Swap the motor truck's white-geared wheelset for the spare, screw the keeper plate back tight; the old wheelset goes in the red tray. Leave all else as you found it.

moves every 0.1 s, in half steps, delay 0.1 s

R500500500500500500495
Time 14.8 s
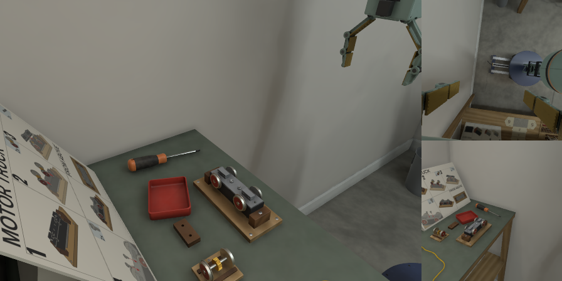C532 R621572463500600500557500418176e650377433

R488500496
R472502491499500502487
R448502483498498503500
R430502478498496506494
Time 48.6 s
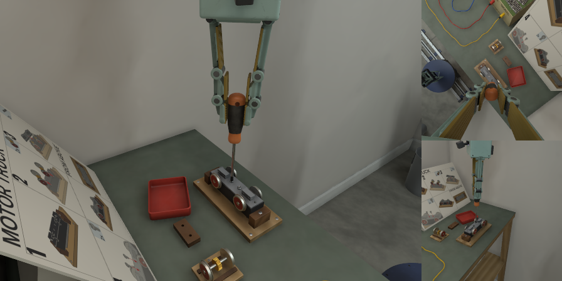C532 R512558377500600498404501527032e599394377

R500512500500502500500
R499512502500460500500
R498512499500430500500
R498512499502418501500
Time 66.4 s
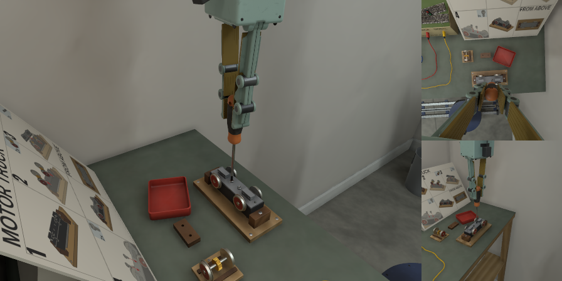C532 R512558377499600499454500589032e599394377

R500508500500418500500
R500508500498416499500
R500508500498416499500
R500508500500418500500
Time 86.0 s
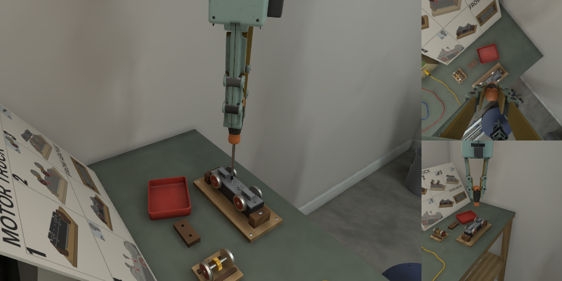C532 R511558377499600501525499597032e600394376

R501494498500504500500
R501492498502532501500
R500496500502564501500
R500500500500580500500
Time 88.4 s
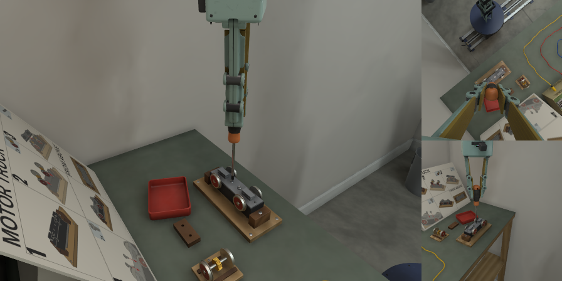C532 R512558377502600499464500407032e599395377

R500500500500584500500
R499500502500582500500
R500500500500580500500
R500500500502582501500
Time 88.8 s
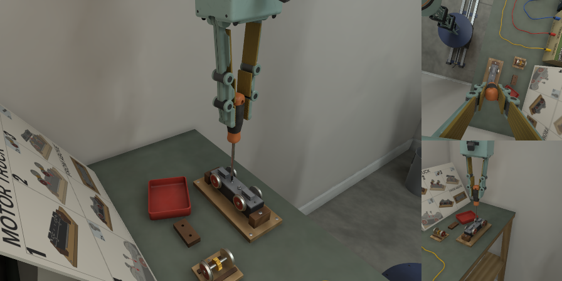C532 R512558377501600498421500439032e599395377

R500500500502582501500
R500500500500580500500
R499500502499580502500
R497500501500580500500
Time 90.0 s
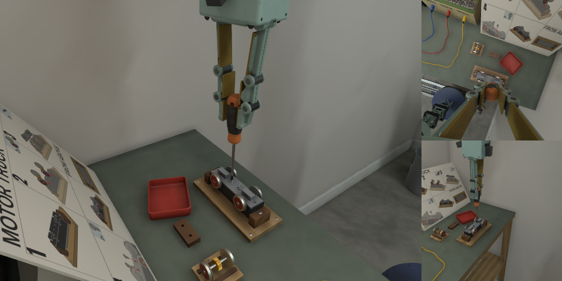C532 R512558377498600500434499575032e600394376

R500506500500560500500
R500506500500530500500
R502506501500490500500
R502506501500452500500
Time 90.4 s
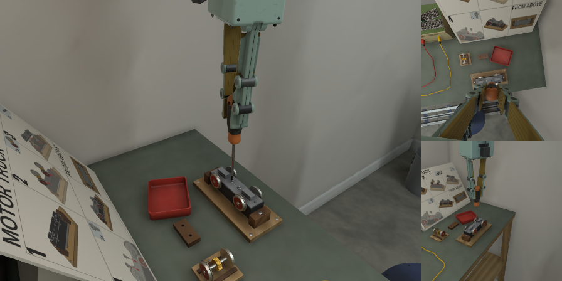C532 R511558377498600501471499596032e600394376

R502506501500428500500
R500506500500420500500
R500506500500420500500
R500506500500420500500
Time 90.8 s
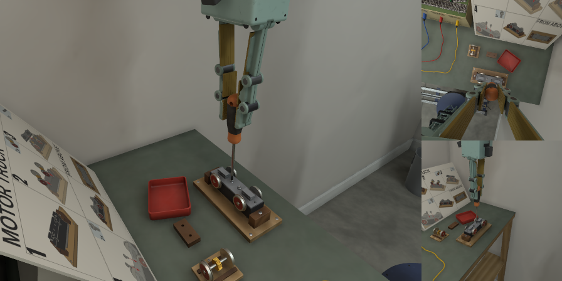C532 R512558377498600499432499574032e600394377

R500506500500418500500
R500506500500418500500
R500506500500416500500
R500506500500416500500
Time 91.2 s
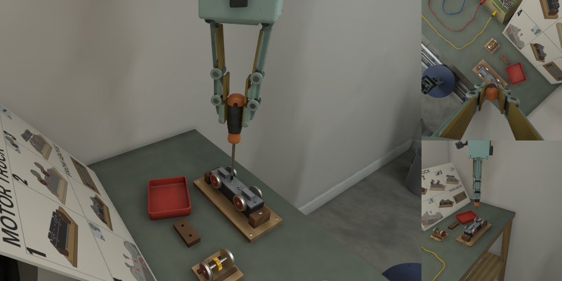C532 R512558377500600499403500524032e599394377

R500506500499418502500
R500506500499418502500
R500506500499416502500
R498506499499416502500
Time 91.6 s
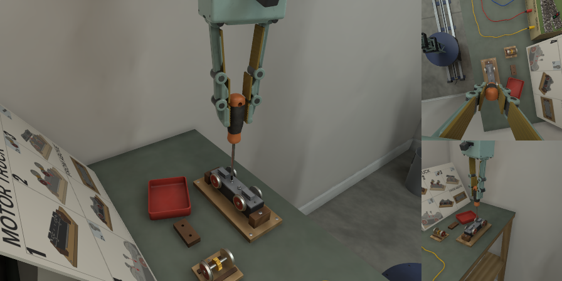C532 R512558377501600499407500464032e599395377

R501506498499414502500
R499506497499414502500
R500506500499414502500
R498506499497414501500
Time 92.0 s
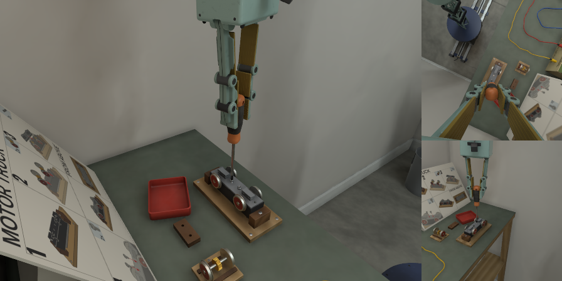C532 R512558377502600500445501416032e598395376

R498506499497414501500
R499506497497414501500
R501506498497412501500
R501506498497412501500
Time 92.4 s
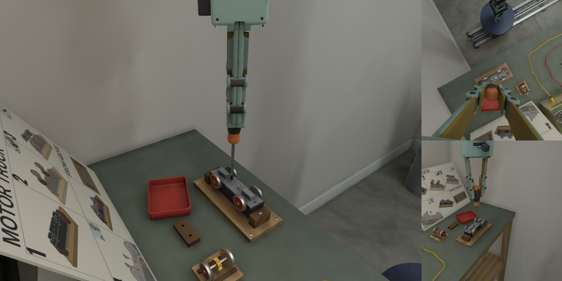C532 R512558377503600501504501400032e598396376

R501506498497414501500
R499506497497414501500
R499506497498414499500
R501506498498414499500
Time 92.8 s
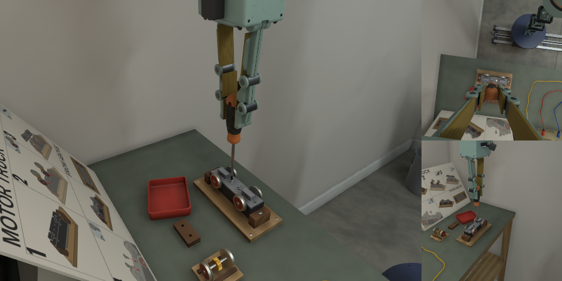C532 R512558377502600503563501422032e598395375

R501506498498414499500
R501506498498414499500
R501506498498416499500
R501506498498416499500
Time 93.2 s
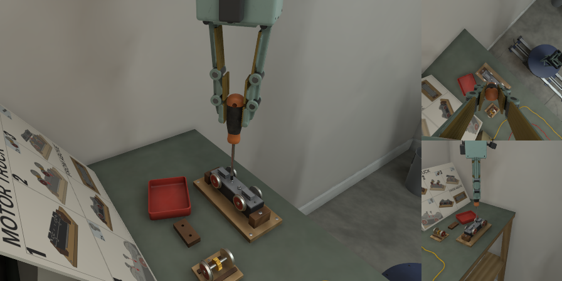C532 R512558377501600503597500474032e599395375

R501506498498416499500
R500506500499416497500
R500506500499418497500
R500506500498418499500
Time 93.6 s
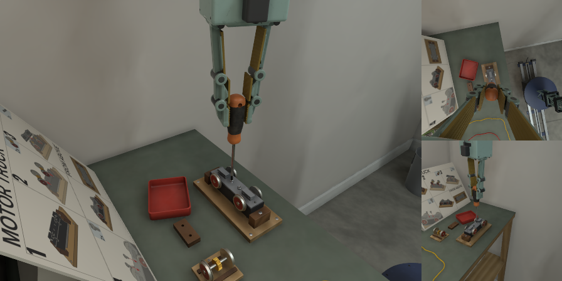C532 R512558377499600503594500534032e599394375

R503506499498416499500
R501506498499416497500
R501506498501418498500
R501506498500424500500
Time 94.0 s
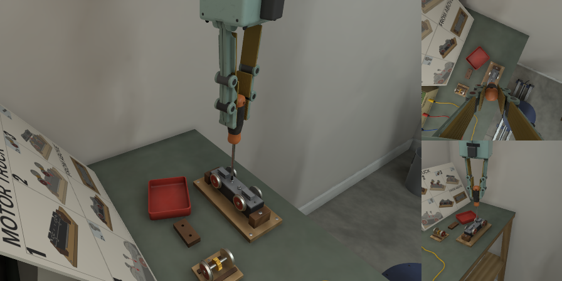C532 R511558377498600502558499582032e600394375

R503506499500450500500
hold
hold
hold
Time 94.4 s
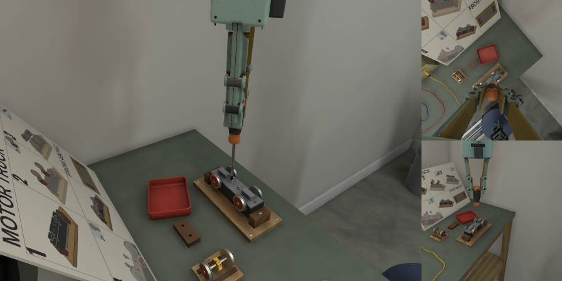C532 R512558377498600502525499597032e600394375

R502500501500498500500
R502494501500502500500
R500492500500530500500
R500496500500562500500
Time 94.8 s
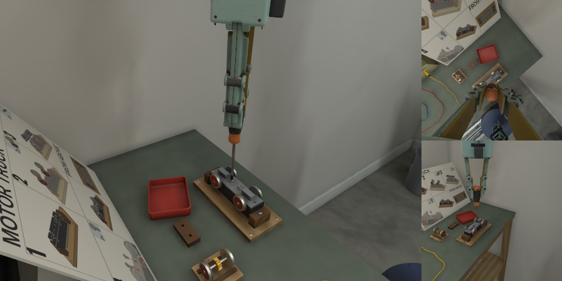C532 R512558377497600502528499596032e601393376

R500500500500576500500
R501500498500580500500
R501500498500580500500
R500500500502580501500
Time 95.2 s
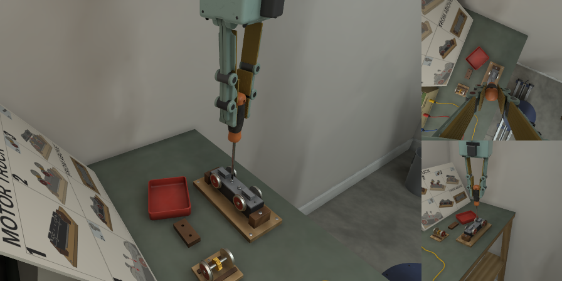C532 R512557377499600503570499571032e600394375

R499500502502580501500
R500498500500580500500
R500500500500582500500
R500500500500584500500
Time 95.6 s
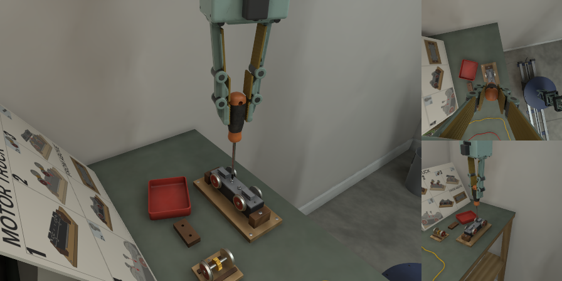C532 R512557377500600504598499519032e600394375

R500500500500584500500
R500500500500584500500
R500500500500584500500
R500500500500584500500
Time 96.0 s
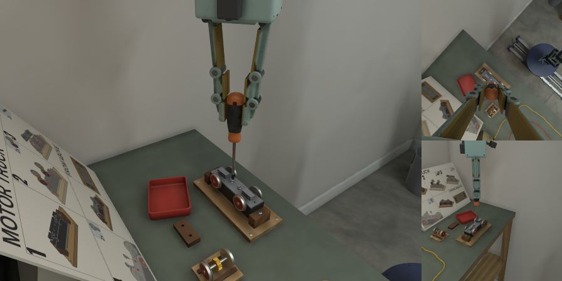C532 R512558377502600503587499450032e598395375

R500500500499584502500
R500500500499584502500
R500500500500582500500
R500500500500582500500
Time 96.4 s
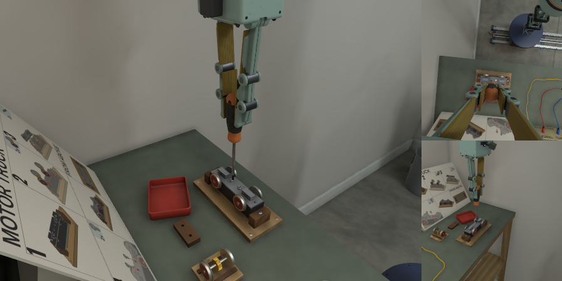C532 R512558377503600501541500409032e598395376

R500500500500584500500
R500500500502584501500
R500500500500584500500
R500500500500584500500
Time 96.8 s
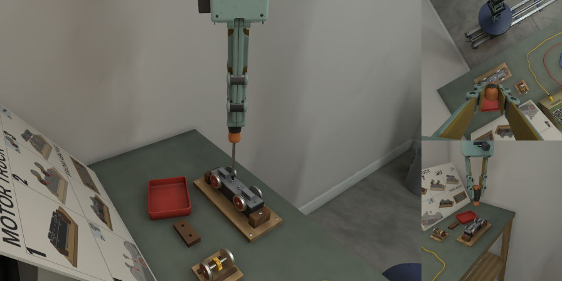C532 R512558377503600499479500402032e598395377

R500500500500584500500
R500500500500584500500
R500500500502584501500
R500500500502584501500
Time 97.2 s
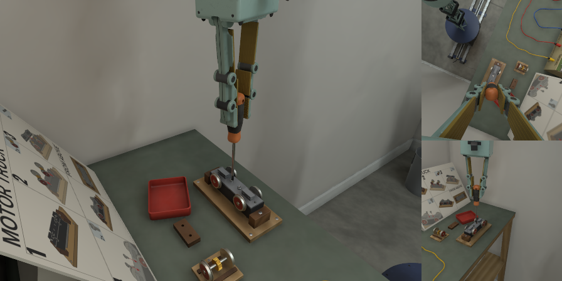C532 R512558377502600498431500428032e599395377

R500500500502582501500
R500500500499582502500
R500500500499582502500
R500500500499580502500
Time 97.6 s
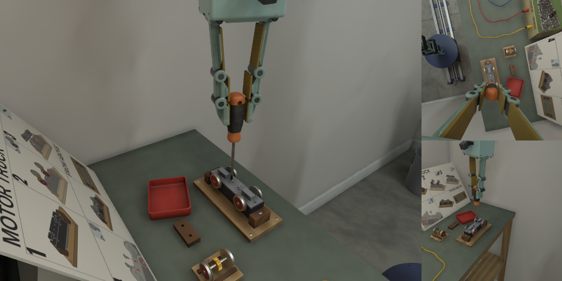C532 R512558377500600498401499489032e600394377

R498500499500580500500
R498502499500570500500
R500508500500540500500
R500510500500522500500
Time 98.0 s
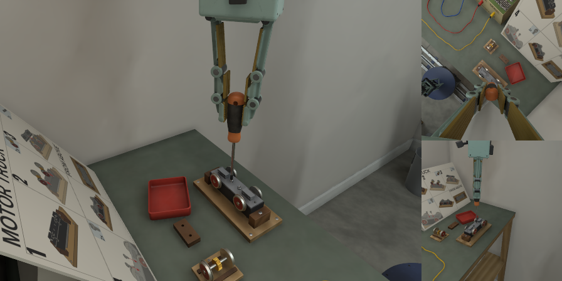C532 R512558377499600498408500539032e600394377

R500508500499540502500
R500506500499566502500
R500506500499576502500
R500506500500578500500
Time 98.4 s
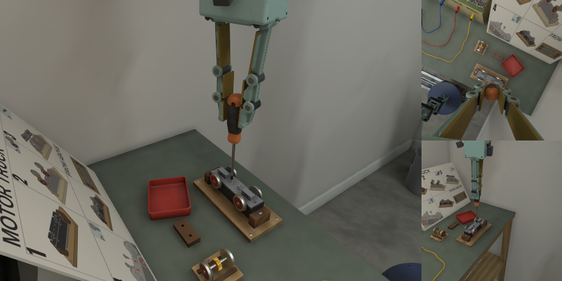C532 R512558377498600499425499566032e600394377

R500506500499578502500
R502506501499558502500
hold
R500506500500484500500
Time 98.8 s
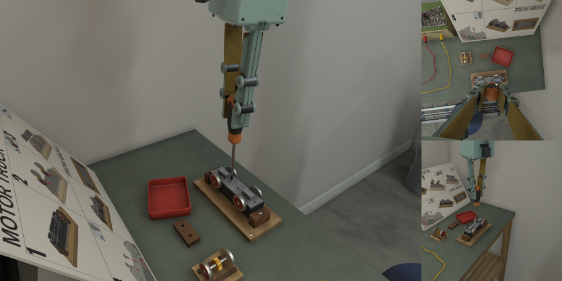C532 R512558377497600500468499595032e601393376

R500506500500448500500
R500506500500428500500
R500506500498422499500
R500506500500420500500
